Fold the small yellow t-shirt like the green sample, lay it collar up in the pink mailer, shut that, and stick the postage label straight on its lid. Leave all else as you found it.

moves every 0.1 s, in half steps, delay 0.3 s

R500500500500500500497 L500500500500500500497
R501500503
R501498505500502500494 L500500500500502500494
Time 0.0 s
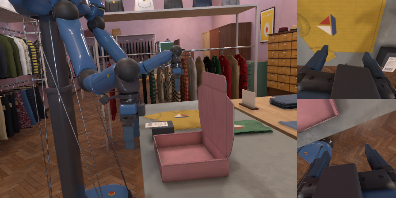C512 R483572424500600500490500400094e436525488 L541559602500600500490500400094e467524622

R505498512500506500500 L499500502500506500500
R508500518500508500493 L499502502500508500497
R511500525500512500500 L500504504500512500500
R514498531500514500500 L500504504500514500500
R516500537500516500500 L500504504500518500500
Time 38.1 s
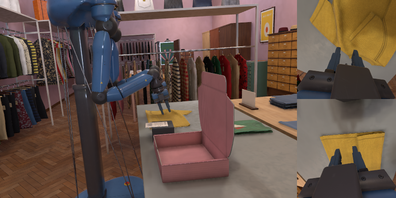C512 R521589575525597502404525493032e430553551 L525588660525597502404525493032e431554664

R543508502500500512500 L564510489500500512500
R545510503498500511500 L565514487500500512500
R545512503498500511500 L565516487498500511500
R543514502498500511500 L563516488498500511500
R540516503498500511500 L560516489499500509500
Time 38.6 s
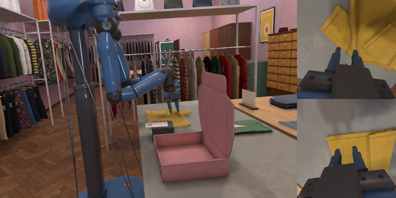C512 R534590576513599502401513492032e449554557 L544589657513599501401513493032e457553663

R536516502499500509500 L554516490499500509500
R532514500500500507500 L546516492500500507500
R526512499500500507500 L539514493500500504500
R518508501 L526510495500500504500
R511504502499500502500 L518504497
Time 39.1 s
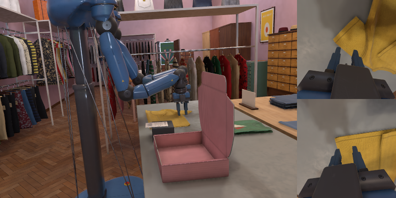C512 R545594577503600500400503492032e465553560 L560594654502600500400502493032e478546661

hold
R502498501 L500500500
hold
hold
R498506499 L500504500
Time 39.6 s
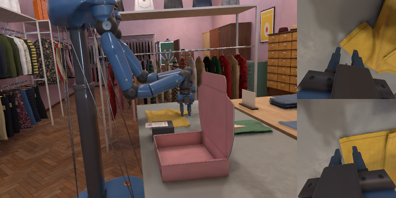C512 R548596577500600500400500492032e471551561 L566596653500600500400500493032e486541660

R498512499 L500512500
R497520501 L498520499
R497526501 L496526500
R497532501 L496530500
R496534500 L497534501498500499500
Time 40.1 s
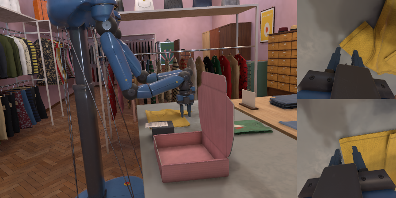C512 R548598577500600500400500492032e471551561 L566598653500600500400500493032e486541660

R496534500502502501500 L497532501
R497530498 L497530501
R498522499 L498522499
R498514499 L498512499
L498506499
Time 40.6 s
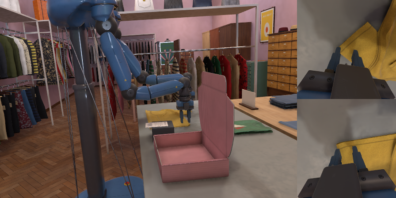C512 R548607577499600501400499493032e470551561 L565607653500600500400500493032e485542660

R500502500
hold
hold
hold
R500500500 L500500500
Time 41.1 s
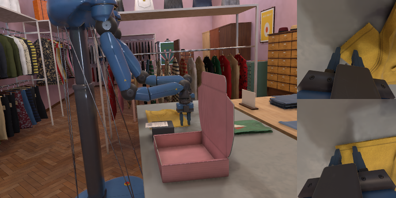C512 R547610576499600501400499493032e469552561 L564610653500600500400500493032e485542660

R500504500 L500502500
R500506500 L500504500
R500506500 L500506500
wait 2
R500506500500500500500 L500506500
hold
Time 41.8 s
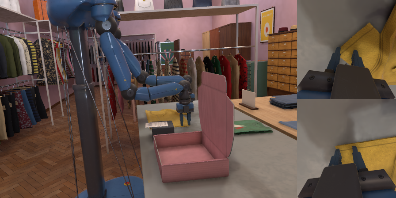C512 R547610576500600501400500493032e469551561 L564610653501600500400501493032e485542660

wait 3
R500508500500500500495 L500506500499500502495
hold
R499506502
hold
R500506500500500500495 L499506502500500500495
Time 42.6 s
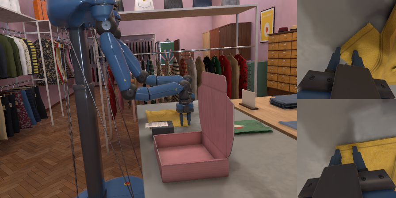C512 R547610576500600500400500493028e469552561 L564610653500600499400500493027e486541660

hold
R498508499 L497508501
hold
R500506500502500501495 L497506501502500501495
hold
R500508500 L500508500
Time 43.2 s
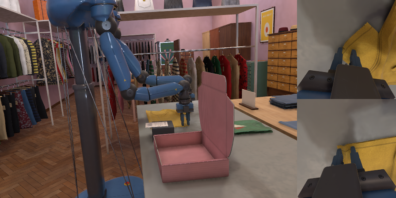C512 R547610577501600500400501493023e469552561 L565610653501600499400501493023e485542660

hold
R500506500499500502495 L500506500499500502495
hold
L499508502
hold
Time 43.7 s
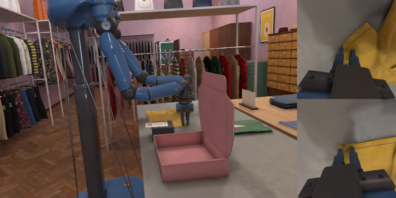C512 R547610577500600501400500493019e469552561 L564610653501600500400501493018e485542660

R498508499
hold
hold
R500506500
hold
R500508500
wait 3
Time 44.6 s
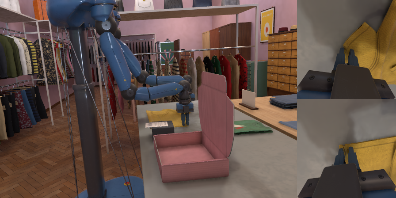C512 R547610577500600500400500493014e469552561 L565610653500600499400500493013e486541660

hold
hold
R500506500
hold
hold
R500508500
hold
hold
hold
R500506500
hold
R500508500
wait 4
R500506500
hold
hold
R500508500
hold
hold
hold
R500506500
L498510499
hold
R500508500 L499508502
hold
hold
hold
R500506500
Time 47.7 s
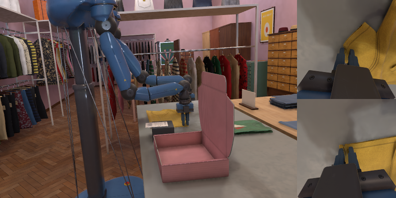C512 R547610577500600500400500493014e469551561 L565610653500600499400500493013e486541660

hold
hold
R500508500
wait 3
R500506500500500500493 L498508499502500501493
R500506500500500500493 L498508499502500501493
R500508500500500500493 L499508502500500500493
L499508502500500500495
hold
R498506499
hold
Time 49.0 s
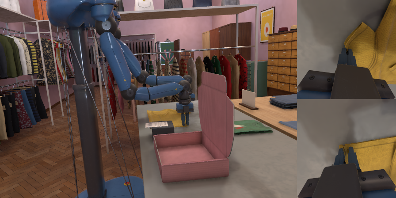C512 R547610577500600500400500493007e469552561 L565610653501600500400501493003e485542660

hold
hold
hold
L497506501
R500508500
hold
R498506499 L498508499
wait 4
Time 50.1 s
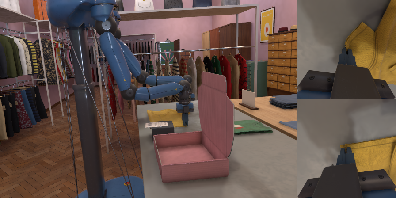C512 R547610577500600500400500493005e469552561 L565610653501600500400501493003e485542660

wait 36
R498504499 L497504501
R498502499500498500500 L497500501
R498502499501498498495 L496494500500500500500
R497498501500500496500 L496486500499500497500
R497496501500500496500 L495480501500500496500
R498494499500500496500 L493478500501500494500
R498494499499500495500 L491478499501500494500
R498494499500500493500 L493478500500500496500
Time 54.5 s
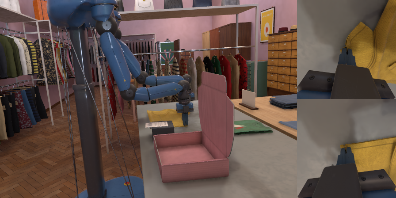C512 R547610577502600501400502493003e468552560 L564609653501600500400501493003e484543660

R497492501501500494500 L491478499500500496500
R497492501501500494500 L488476500500500493500
R496492500500500493500 L483474502501500491500
R494490499501500491500 L480470502501498491500
R494490499502500489500 L477470500501500491500
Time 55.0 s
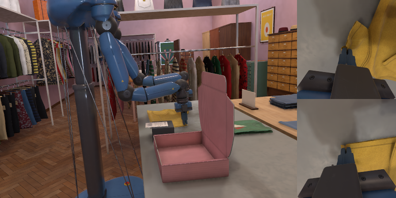C512 R547608577508600501401508493003e464553560 L562602653508600500401508493003e477546660

R493492500502500489500 L475472499501500491500
R493492500500500488500 L475474499501500491500
R493492500500500488500 L474478501502500489500
R491490499500500488500 L469480501502500489500
R488490500500500488500 L463480499500500488500
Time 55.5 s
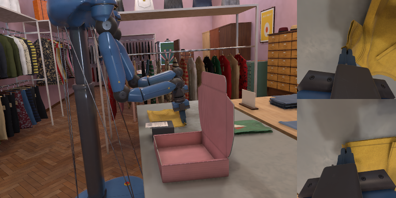C512 R545606577516599502402516493003e458554559 L556595653516599501401516492003e469549661

R487490499501500487500 L459480499501500487500
R487490499502500485500 L458482501502500485500
R485490498501500487500 L459484499501500487500
R487492499501500487500 L462486498500500488500
R491494499502500489500 L472490500501500491500
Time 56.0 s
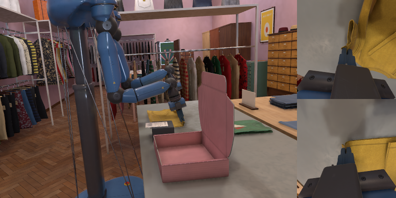C512 R543603576527596502404527493003e450554557 L547589653527596502404527493003e455553662

R493496500501500494500 L481494501501500494500
hold
L497500501
hold
hold
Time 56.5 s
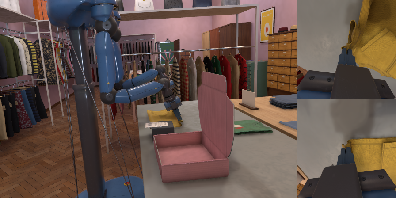C512 R540601576537593503407537493003e441554555 L538585653536593503407537493003e442554663

hold
hold
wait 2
R498498499499500497500 L494502499499500497500
R496498500499500495500 L487502499500500496500
R488498500501500491500 L475504499501500491500
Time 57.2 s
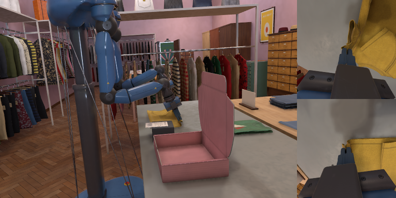C512 R540601576537593503407537493003e441554555 L538585653536593503407537493003e441554664

R484498500501500487500 L464504498500500488500
R482500499502500485500 L457508498501500487500
R482498499502500485500 L457508498501500487500
R484498500501500487500 L457508498501500487500
R487500499499500486500 L462510498501500487500
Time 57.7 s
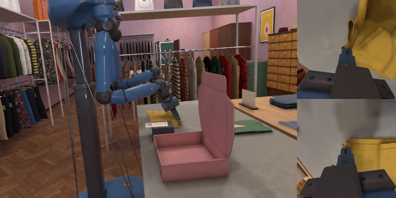C512 R537601576544590503410544493003e436554553 L532586653543590503410543493003e432554665

R487502499501500487500 L466514499502500489500
R486502501502500489500 L469516498501500491500
R487504499500500488500 L469518498499500490500
R487504499500500488500 L468522500500500488500
R487506499502500489500 L470524499502500489500
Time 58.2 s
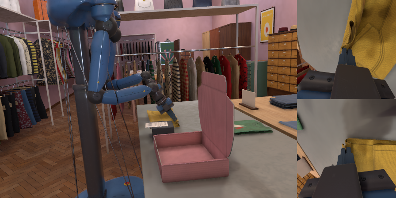C512 R533601576555584504417555494003e425551549 L521590652553585504416553494002e415551670

R487506499502500489500 L470524499501500491500
R487506499502498489500 L473524498500500493500
R487506499501498491500 L478524499501500494500
R488506500501500491500 L480520498501500494500
R488508500501500491500 L479520500500500493500
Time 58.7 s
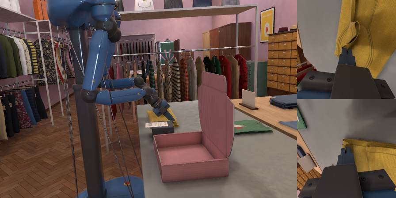C512 R529603576563577505423563494003e418549546 L513596652561579504421561493002e403546677

R488506500500500493500 L479520500500500493500
R488506500500500493500 L480520498501500494500
R489506498501500494500 L483518497500502496500
R491504499501500494500 L485516498500502496500
R493504500 L488512500
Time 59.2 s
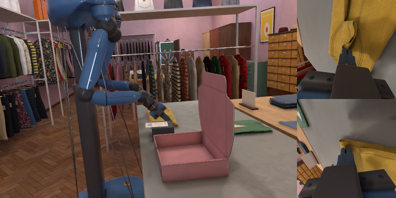C512 R526604576569572505428569494003e414547542 L507602651566575505425566494002e399543684

R496504500499500497500 L493506500
L498502499
hold
L500500500
hold
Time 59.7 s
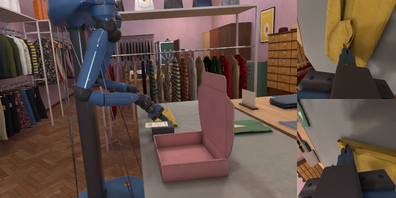C512 R524606576572569506431572494003e411545540 L504605651568573504427568495002e398541689

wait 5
R500498500500500500510 L500500500500498500508
R500498500500500500508
R500498500500502500518 L500498500501500498518
hold
hold
R498498499 L498498499
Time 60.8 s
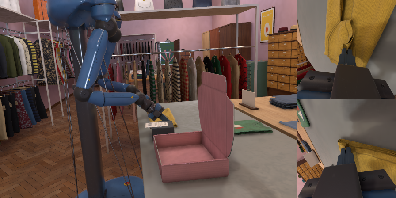C512 R524606576572570506431572494006e411546540 L504605651568573505427568494002e399541689

R496498500 L497498501
L497498501
R496498500 L496498500
R491496499 L491496499499498502503
R487494499501500503504 L488494500499498502504
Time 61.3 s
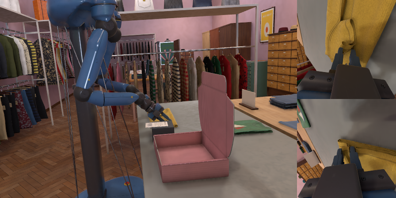C512 R523605576572570505431572495021e411545539 L504605651568573505427568495020e399541690

R483490497 L485490498501500503500
R480488498500500504506 L480488498500500504506
R480488498500500504500 L480488498500500504500
R483488497500500504500 L482488499500500504500
R485492498500500504500 L487490499
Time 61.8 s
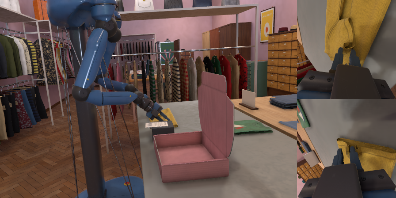C512 R520604575571571505429571495027e409544537 L501603651567574505426567494026e399539694

R491494499 L489494498501500503500
R496496500
R498498499500500500503
R500500500500500500503
R500500500500500500503
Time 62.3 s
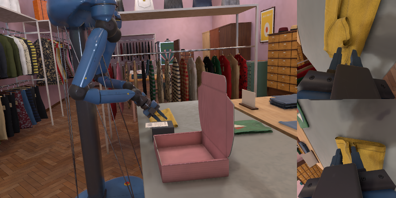C512 R516601575568573505427568495027e407542535 L497601650565576505424565494026e399538697

R500500500500500500503
R500500500500500500503
hold
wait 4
R501492498499498502500 L500492500497500501503
R502484497496496502500 L501486498496498502504
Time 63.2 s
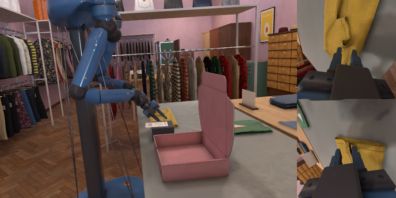C512 R516601575568573505427568495030e407542535 L497601650564576506424565494026e399538697

R504474493494494506500 L500478496494494506500
R506466490492492509500 L501472494490490508505
R506462485489488510500 L503468490488488509500
R506460485488486509500 L506468490489486510500
R507462483488486509500 L504472489489486510500
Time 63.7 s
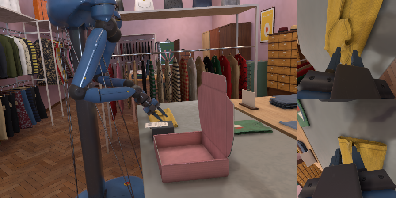C512 R517597573565575505425566490030e406542537 L497597650562578505422562489031e398538696

R507468481488486509500 L504478489489486510503
R507474476488484509500 L506484485490486508500
R507476472487482506500 L507490481489484507500
R507478465487482506500 L508492475488482509500
R507480460486480508500 L510494471488480512500
